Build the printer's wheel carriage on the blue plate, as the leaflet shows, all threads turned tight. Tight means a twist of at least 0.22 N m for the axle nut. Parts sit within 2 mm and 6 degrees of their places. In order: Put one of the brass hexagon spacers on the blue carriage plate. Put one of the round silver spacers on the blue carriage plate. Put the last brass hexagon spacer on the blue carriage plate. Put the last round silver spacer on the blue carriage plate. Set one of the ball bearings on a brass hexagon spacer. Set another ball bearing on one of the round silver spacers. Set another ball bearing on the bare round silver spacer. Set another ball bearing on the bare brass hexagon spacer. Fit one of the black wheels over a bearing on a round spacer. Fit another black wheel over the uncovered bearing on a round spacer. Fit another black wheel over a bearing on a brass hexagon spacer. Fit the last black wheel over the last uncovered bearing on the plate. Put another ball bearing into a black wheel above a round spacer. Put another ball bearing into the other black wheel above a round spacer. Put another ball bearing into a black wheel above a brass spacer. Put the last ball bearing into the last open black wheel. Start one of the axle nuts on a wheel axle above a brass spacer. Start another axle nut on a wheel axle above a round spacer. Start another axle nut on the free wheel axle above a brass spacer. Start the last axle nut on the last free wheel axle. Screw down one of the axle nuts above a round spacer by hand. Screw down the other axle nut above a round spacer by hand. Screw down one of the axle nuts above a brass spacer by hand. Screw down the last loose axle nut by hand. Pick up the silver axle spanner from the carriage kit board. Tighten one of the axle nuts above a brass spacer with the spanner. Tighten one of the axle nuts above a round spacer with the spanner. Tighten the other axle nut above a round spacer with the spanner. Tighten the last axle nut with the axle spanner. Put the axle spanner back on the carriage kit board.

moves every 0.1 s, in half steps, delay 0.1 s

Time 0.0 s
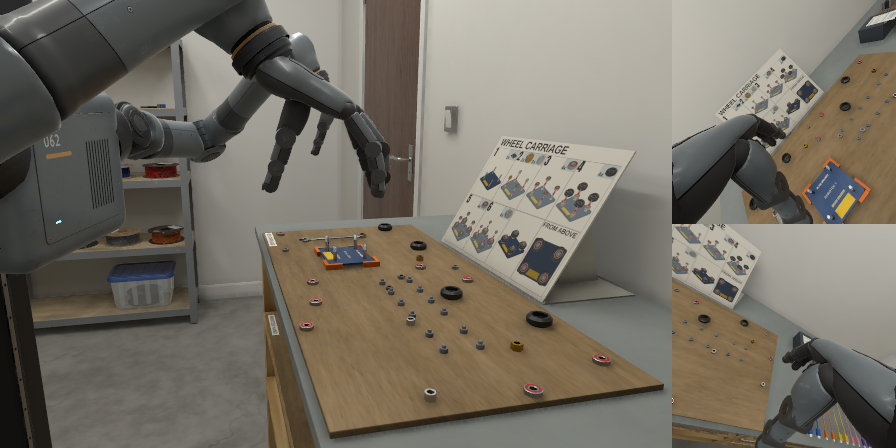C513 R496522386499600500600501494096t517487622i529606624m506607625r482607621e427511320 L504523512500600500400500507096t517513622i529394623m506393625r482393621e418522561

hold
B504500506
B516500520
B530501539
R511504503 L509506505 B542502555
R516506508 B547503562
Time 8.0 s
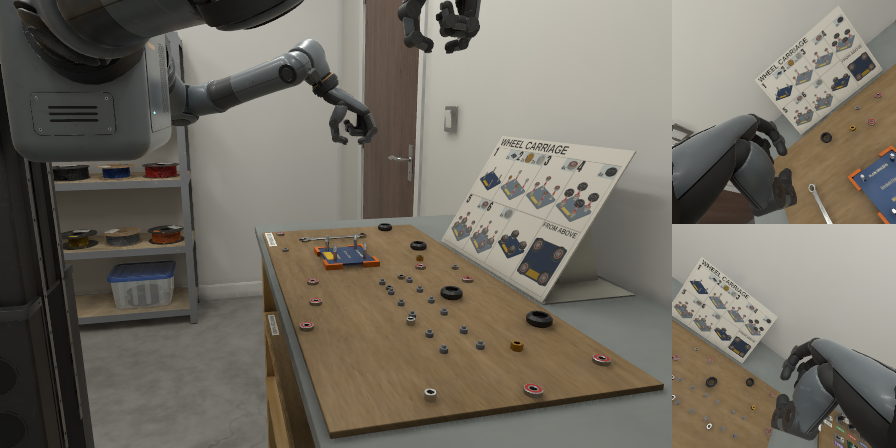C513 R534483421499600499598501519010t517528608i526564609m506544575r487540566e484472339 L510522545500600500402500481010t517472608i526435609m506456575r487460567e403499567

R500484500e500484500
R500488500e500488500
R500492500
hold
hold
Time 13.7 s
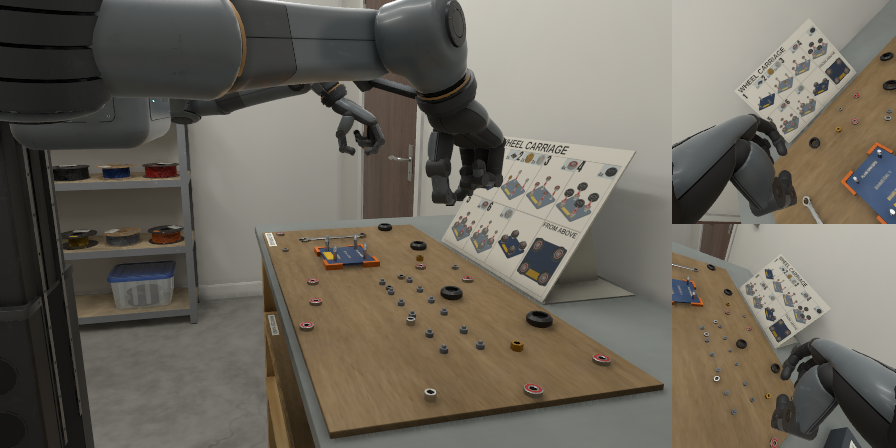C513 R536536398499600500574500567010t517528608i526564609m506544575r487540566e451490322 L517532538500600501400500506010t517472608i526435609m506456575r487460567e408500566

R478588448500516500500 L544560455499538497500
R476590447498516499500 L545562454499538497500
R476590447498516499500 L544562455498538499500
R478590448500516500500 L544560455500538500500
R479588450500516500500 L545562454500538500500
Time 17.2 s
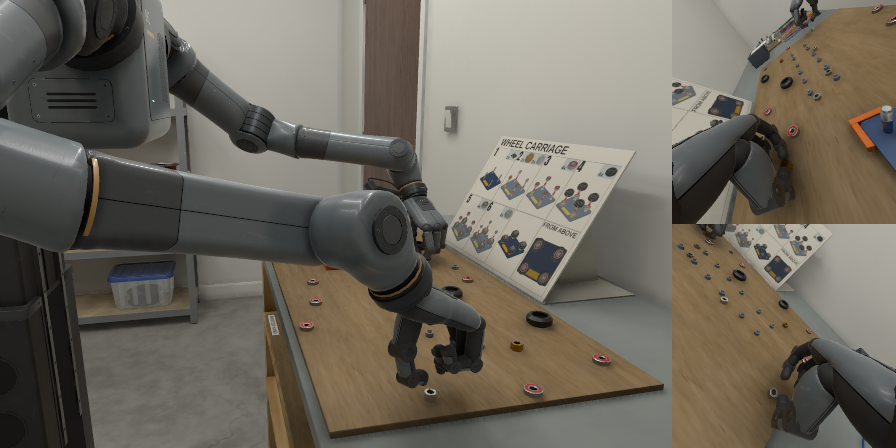C513 R526578375500600500588500547010t517528608i526564609m506544575r487540566e429504324 L548581509501600500454501589002t517468607i525442609m506456569r487460561e453514540

L491456500m500500497
L481440497m500500497r500499497
L456434493499502502500
L430438488m500500497
L406456484m500499498r500499499
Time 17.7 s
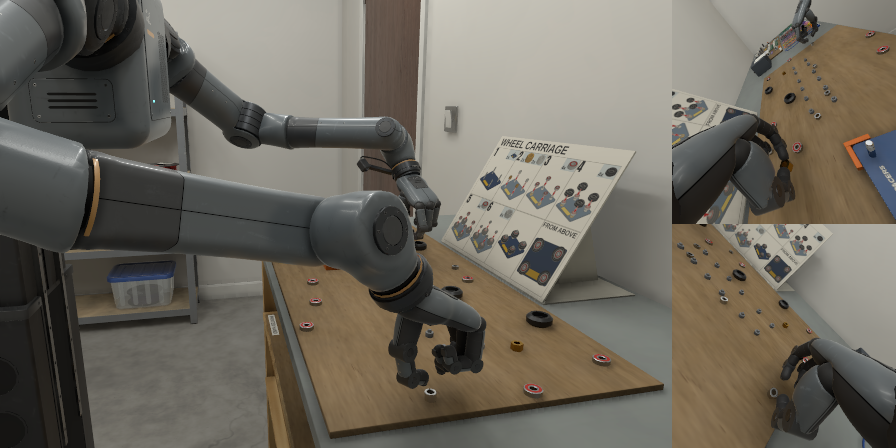C513 R526578375500600500588500547010t517528608i526564609m506544575r487540566e429504324 L541568508501600500454500589002t517468607i525443609m506456565r487459558e447512546

L394476482
L390492480500502500500
L393500480e417488537
L406506482
L419508486
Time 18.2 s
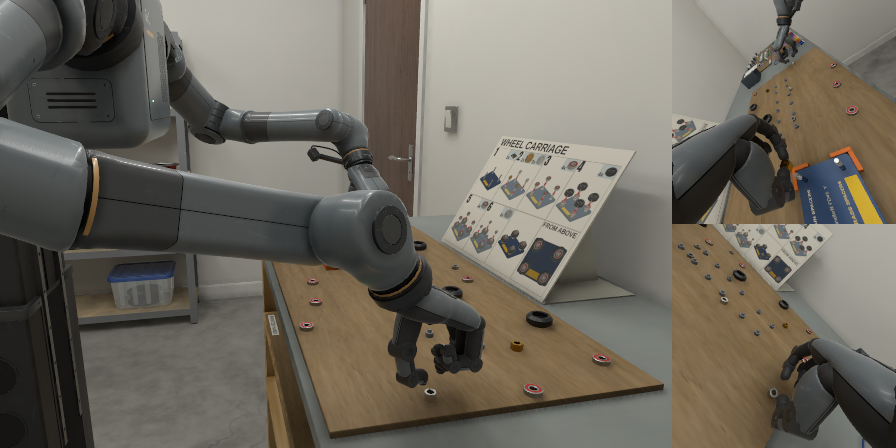C513 R526578376500600500588500547010t517528608i526564609m506544575r487540566e429504324 L514563502502600501455500589003t517468607i525443609m506455564r487458557e425510559

L446512492
L469516495499502502500
L488512498
L496506498
hold
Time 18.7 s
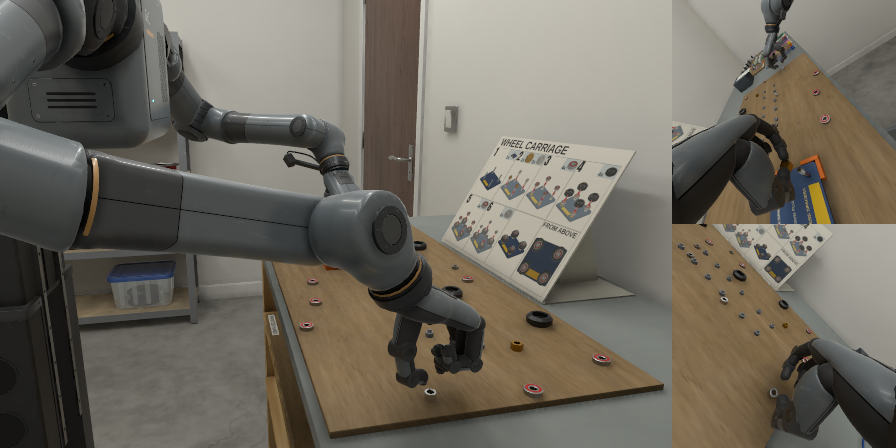C513 R526578376500600500588500547010t517528608i526564609m506544575r487540566e429504324 L503566500501600500456500590003t517468607i525443609m506455564r487458557e415509561

Lt501495498i500506496r500499499
L497500501
R501510503501500503500 L493508501494500499500
R501520503 L487516502488500496500
R501524503 L490516502
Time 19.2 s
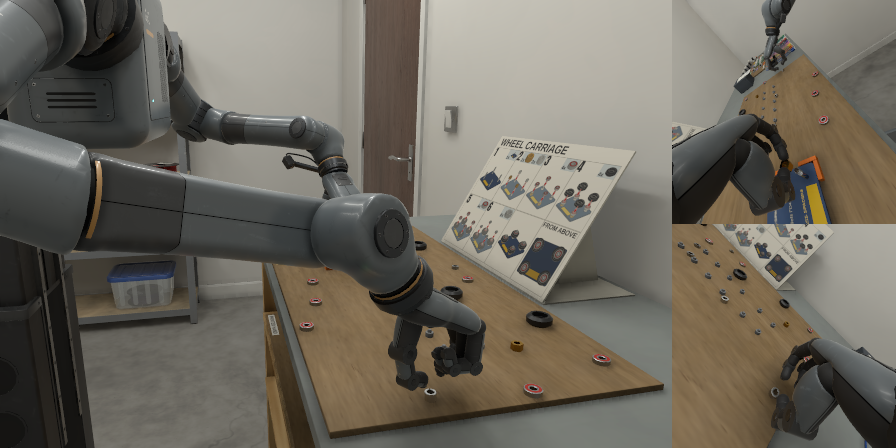C513 R526579376499600500588501547010t517528608i526564609m506544575r487540566e430505324 L502568500501600497456503590003t517468607i525443609m506455564r486457556e414509561

R499524502t500503500i500497500 L496512500
R500516500t500506500i500495500 L498510499
R501510498 L500510500
R501506498i500495500 L500508500
Ri500495500 L500506500
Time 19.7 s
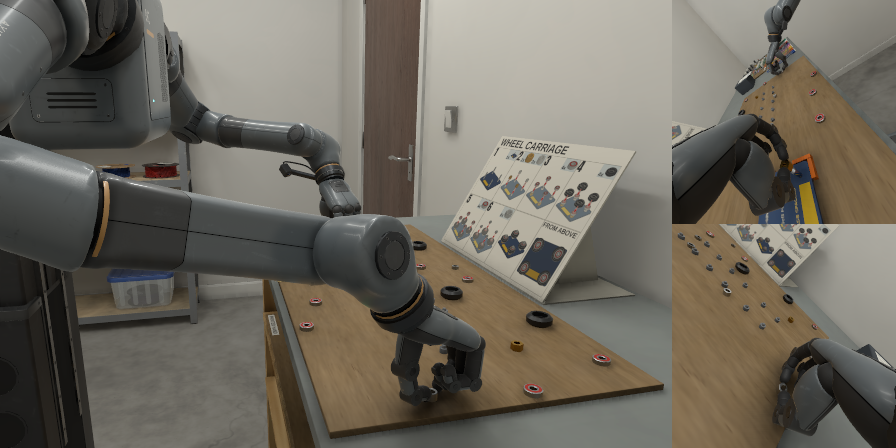C513 R526584376499600500588501547002t517533608i525559609m506544575r487540566e430508325 L501571500503600495456506590003t517468607i525443609m506455564r486457556e411510561

Rt500497499i500499499
Rt501500498i500498498m500500498r500500499 L500502500498500499500
Rt501503497i500497497m500500497r500500497
Rt501505498
Rt500503499i500498500m500500497r500500497 L500502500
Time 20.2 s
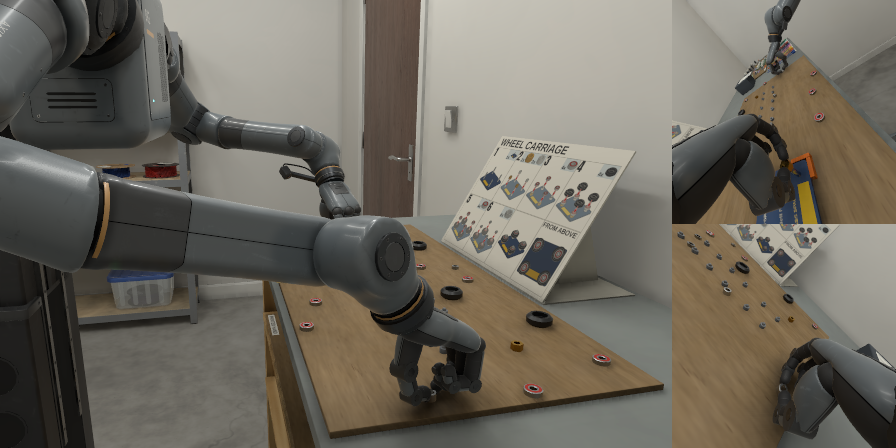C513 R526584376499600500588501547001t518533606i525557607m506544573r487541565e430508325 L501572500503600494456506590003t517468607i525443609m506455564r486457556e411511560

Rt500503500i500497500m500500497r500500497 L500514500
R498498499m500500497 L500528500
R500490500t501505499i500496498m500500497r500500497 L500532500
R501478503t501506498i500495497m500500497r500500497 L500526500t501496499i500505497
R501456507500498500500i499494498m500500497 L500516500t500499500i500502499
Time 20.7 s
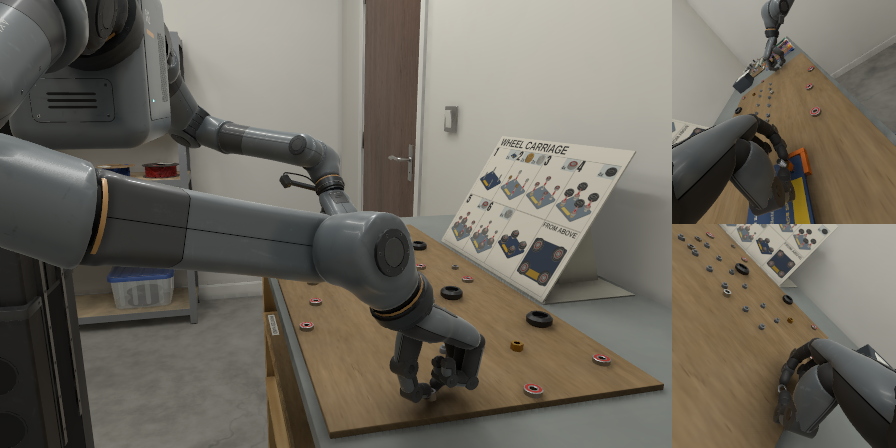C513 R526581376499600500588501547000t517534607i525557609m506544568r487541560e430506325 L501578500503600494456506590003t517468607i525443609m506455564r486457556e411513559

R498438517500494500500m500500497r500501498 L500510500t500501500i500499500
R496432541500488500500m500500497r500501498 Lt500501500i500498500
R496436563500484500500i499494497 L499502502t500503500i500497500
R496452584500480500500 Lt500503500i500497500
R497470596500478500500i499494496m500501499r500501499 L502498501t500504500i500494500m500501504r500501503
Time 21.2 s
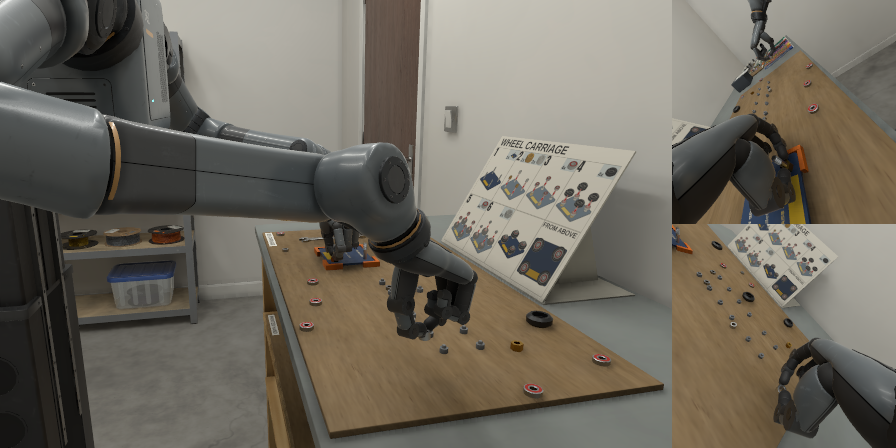C513 R525566389499600500582501557000t517534607i525556610m506544564r487542557e435501323 L501579500503600494456506590006t517471607i525440608m506455564r486457556e411513559

R497484600500474500500 L500478500t500502500m500500506r500501505
R496492602502470501500 L499456502i500496500m500500506r500501505
R495496604502468501500 L490438515t500503500i500496500m500500506r500501505
R493498603502468501500 L480436537m500500505r500501505
R493500603500466500500 L465458565500498500500m500500504r500501505
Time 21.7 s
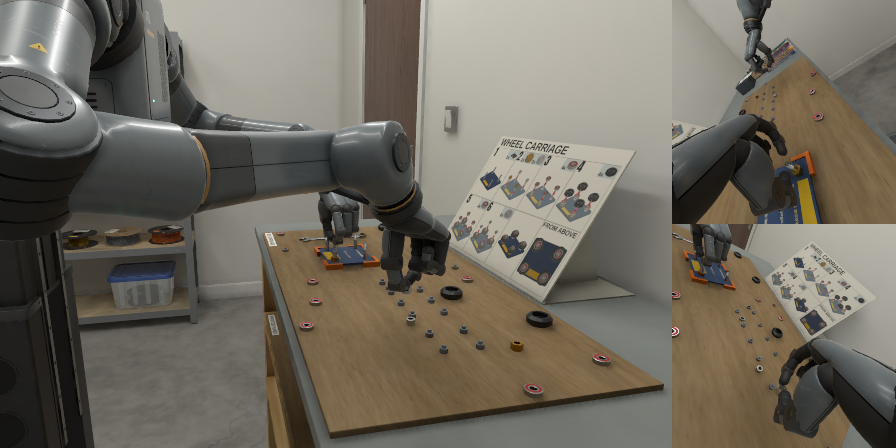C513 R524563416499600500564501577001t517533607i525556609m506545564r486542556e450509330 L499567504503600495456506590013t517474607i526433608m506456572r487459563e408507563

R495500604500464500500 L454482587501496503500
R495498604503462499500 L449500595501496503500
R495498604503462499500 L448508597501494503500
R496500602500462500500 L448512597502490501500
R496500602500462500500 L449514595504488502500
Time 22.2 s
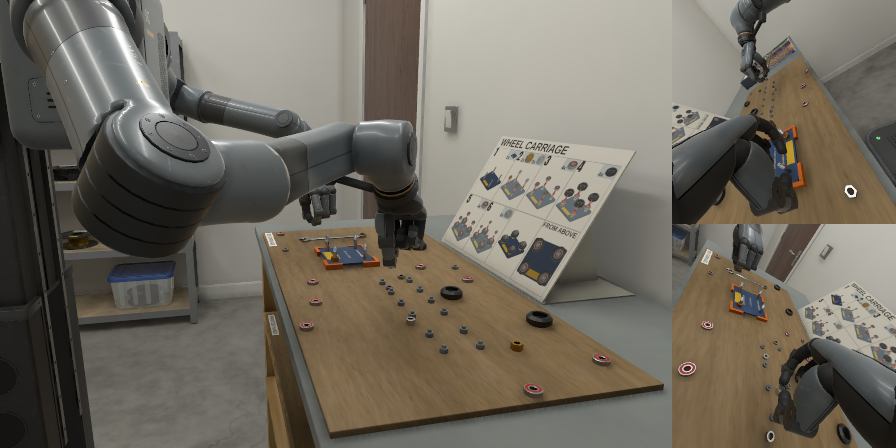C513 R522563441499600499537501593001t517533607i525556609m506545564r486542556e464514341 L487566526503600495452505587015t517475607i526433609m506456574r487459566e396494567

R494500601502462501500 L451516596504488502500
R493498603503464499500 L452514595504490502500
R495498604503464499500 L449516595504488502500
R496500602502466501500 L451518592504488502500
R496498602500468500500 L457520581503490504500
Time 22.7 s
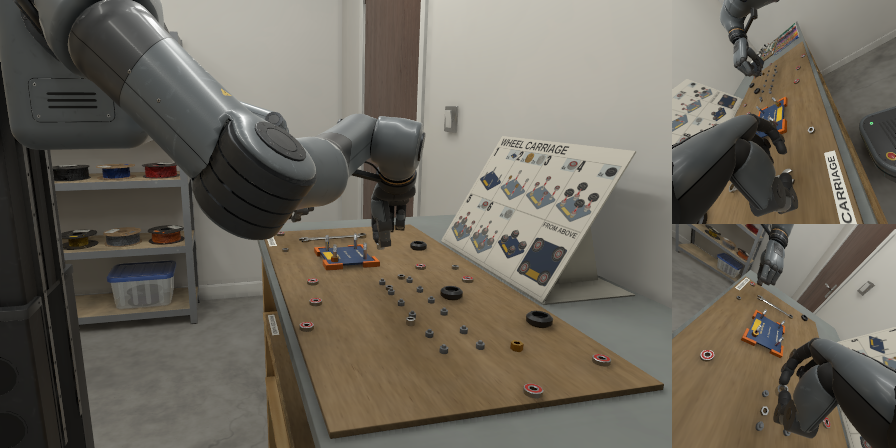C513 R520564468499600500503500600001t517533607i525556609m506545564r486542556e481517362 L473570551502600498442503582015t517475607i526433609m506456574r487459566e382485566

R495498604501470498500 L464522567503492504500
R494502601503474499500 L477526544504494502500e495504497
R495504599502478501500 L488524523
R495508590500480500500 L495514509
R495512577501484498500
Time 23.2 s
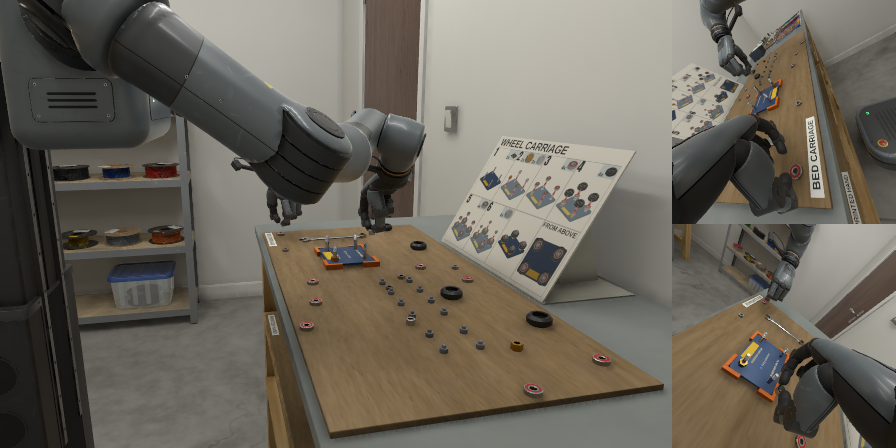C513 R518565498499600499475500597001t517533607i525556609m506545564r486542556e491513395 L466576564501600500438501578015t517475607i526433609m506456574r487459566e378487564

R496518550503488499500
R497520528503492499500
R500512509
hold
R501500498500500500500 L501500498
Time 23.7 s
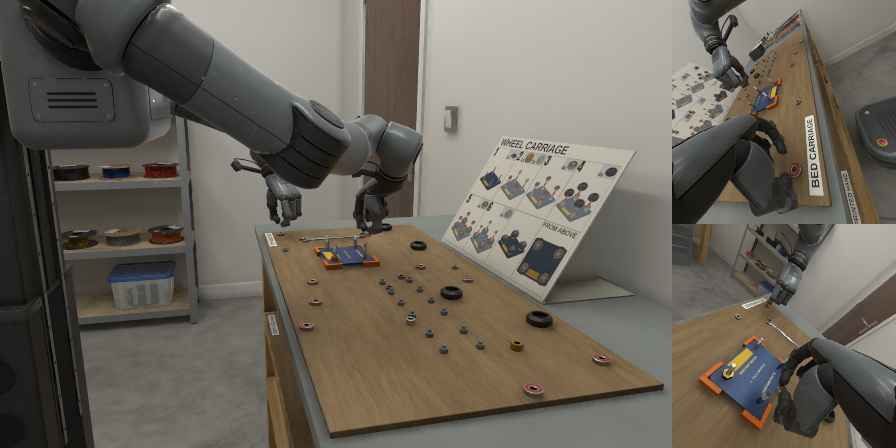C513 R517568506499600500469500595001t517533607i525556609m506545564r486542556e490512404 L466576564501600500438500578015t517475607i526433609m506456574r487459566e378487564

hold
hold
R494506494497500510500
R490510490495500518500
R493512492498500512500
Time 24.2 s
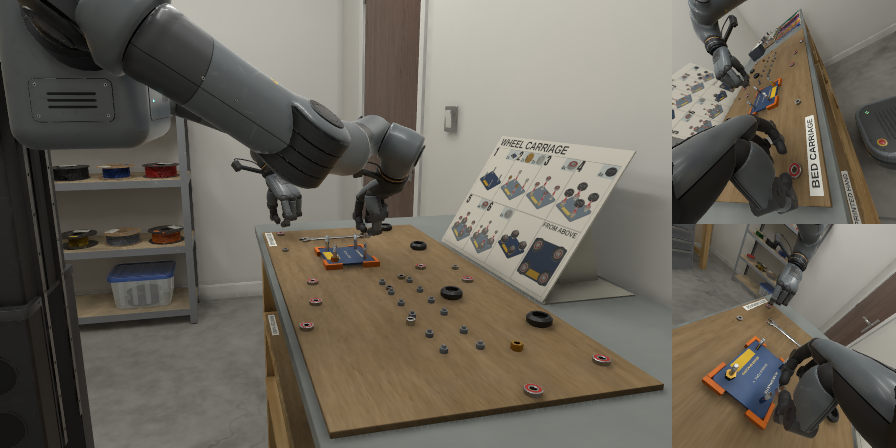C513 R516569504493600498469500595001t517533607i525556609m506545564r486542556e490512405 L466576564501600500438500578015t517475607i526433609m506456574r487459566e378487564

R497512496
R498510499
R500508500t501505498i499493495
R500508500
R500508500
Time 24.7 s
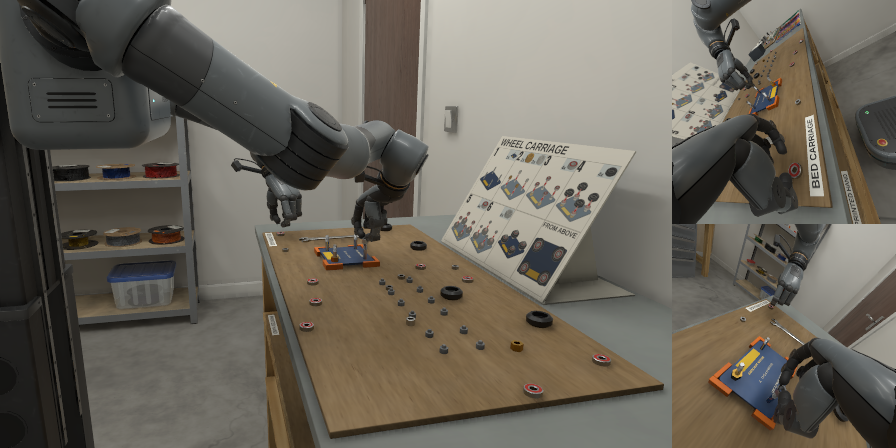C513 R516572504491600498469499595001t517533608i525556609m506545564r486542556e489512405 L466576564501600500438500578015t517475607i526433609m506456574r487459566e378487564

hold
hold
hold
R498514499t502510497i499493496
R500530500t502510496
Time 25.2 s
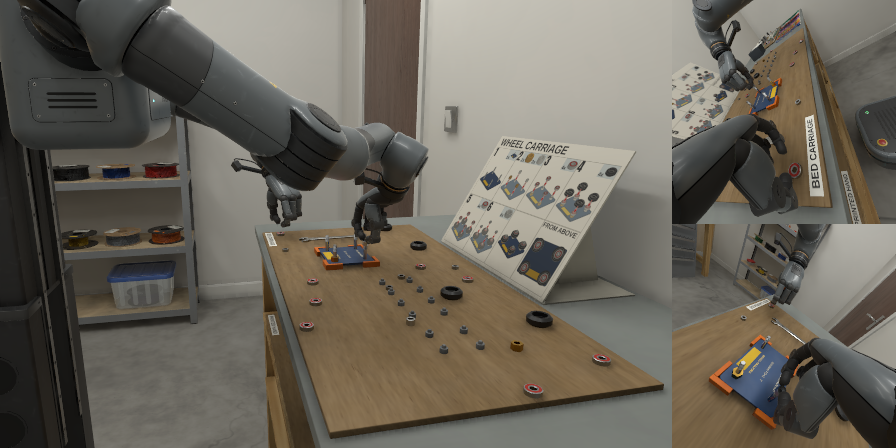C513 R516573504491600498469499595002t517532608i525555608m506545564r486542556e489513405 L466576564501600500438500578015t517475607i526433609m506456574r487459566e378487564

R500534500t502511496i499492495
R500526500t502508496i500493496
R500518500t501503499i500498499
R500510500t500499500i500501500
R498506499t500498500
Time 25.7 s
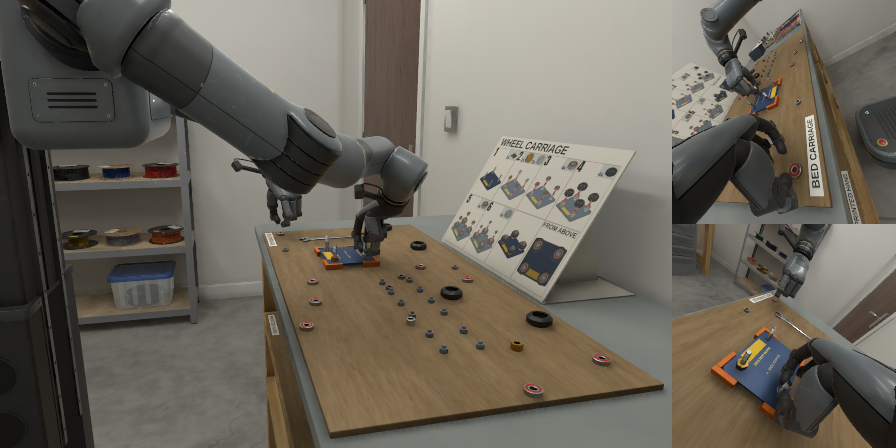C513 R516580504491600498469499595001t517533608i525556608m506545564r486542556e487514408 L466576564501600500438500578015t517475607i526433609m506456574r487459566e378487564

Rt500497500i500502500
Rt500495499i500506500m500499503r500499502
R501496498i501508500m500499506r500499505
R501478498m500498507r500499505
R501454498t501499500m500500507r500499506
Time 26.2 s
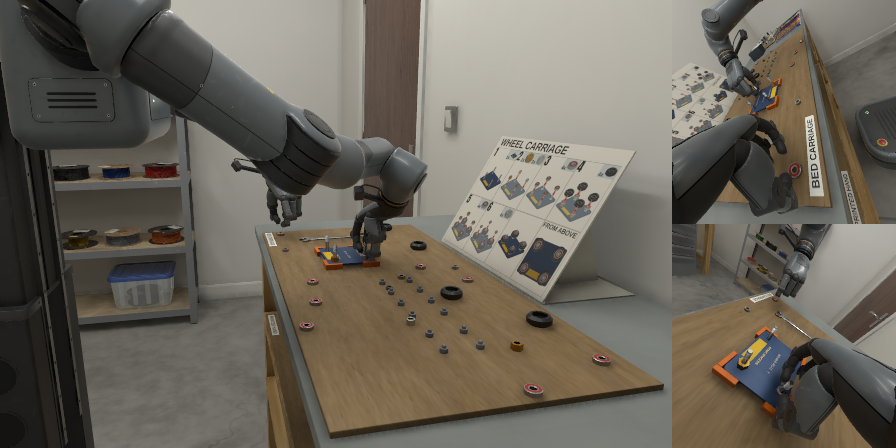C513 R515579504491600498469499595009t516528607i525562608m506544568r487541560e487514407 L466576564501600500438500578015t517475607i526433609m506456574r487459566e378487564

R507434488500502500500m500500505r500499505
R513428471500504500500r500499504
R526446443497506501500i500500501m500500502r500500503
R535470421497510501500
R541490411500516500500r500500501
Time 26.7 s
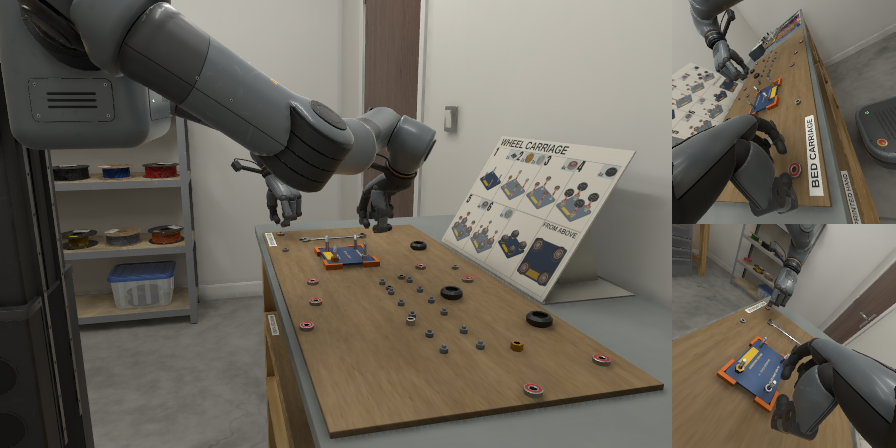C513 R520564496491600497473500596010t517528608i526565609m506544574r487540566e491512398 L466576564501600500438500578015t517475607i526433609m506456574r487459566e378487564

R542500409500518500500
R542506409498520499500
R542508409496522498500
R541510411496524498500e485498431
R541510411499526497500e482496432
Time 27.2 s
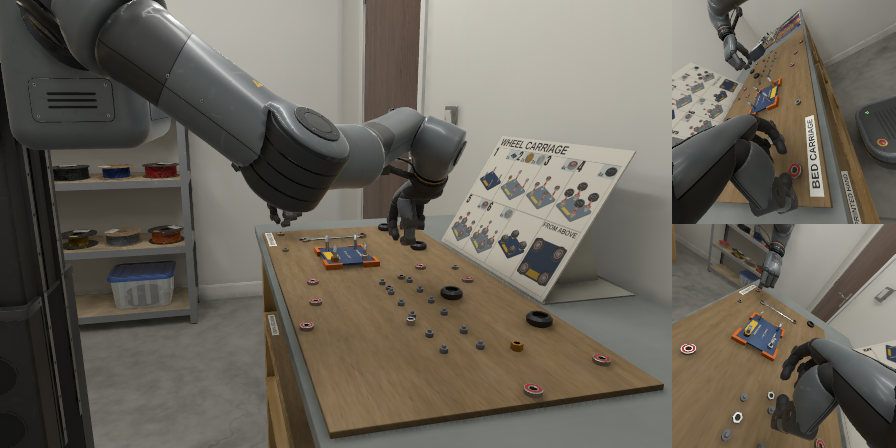C513 R531565471492600498491501600010t517528608i526565609m506544575r487540567e489514378 L466576564501600500438500578015t517475607i526433609m506456574r487459566e378487564

R542510409499528497500
R542510409499528497500
R540510408497528496500
R541508411497528496500
R541510411499528497500
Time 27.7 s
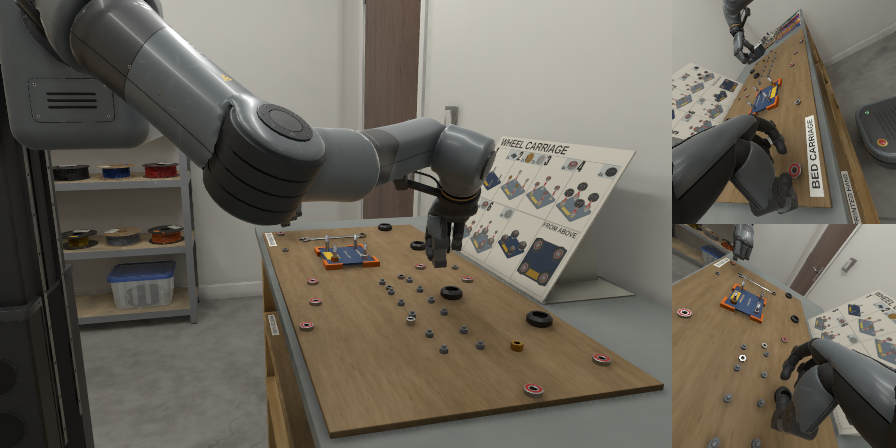C513 R543568447495600499517502598010t517528608i526565609m506544575r487540567e483513361 L466576564501600500438500578015t517475607i526433609m506456574r487459566e378487564

R540510412499526497500
R541510411499526497500
R542510409499524497500
R542514409499522497500
R540516412499518497500
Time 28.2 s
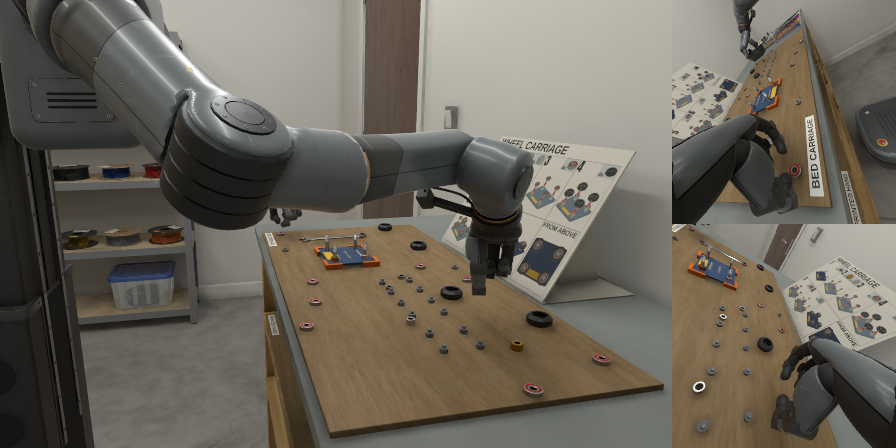C513 R556571421497600500542502591010t517528608i526565609m506544575r487540567e476511349 L466576564501600500438500578015t517475607i526433609m506456574r487459566e378487564

R535520421499516497500
R530524435499514497500
R521528457499510497500
R509528478
R501518494498502499500
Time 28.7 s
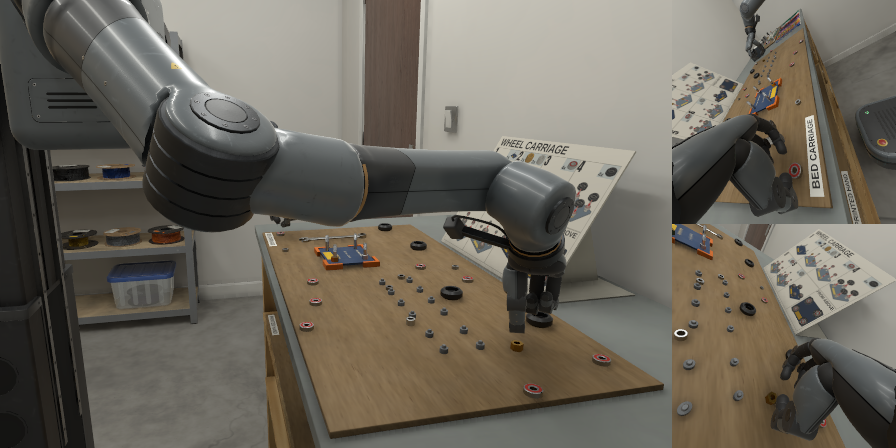C513 R563577406499600500551501586010t517528608i526565609m506544575r487540567e474511347 L466576564501600500438500578015t517475607i526433609m506456574r487459566e378487564

hold
hold
hold
R500510500
R502520501
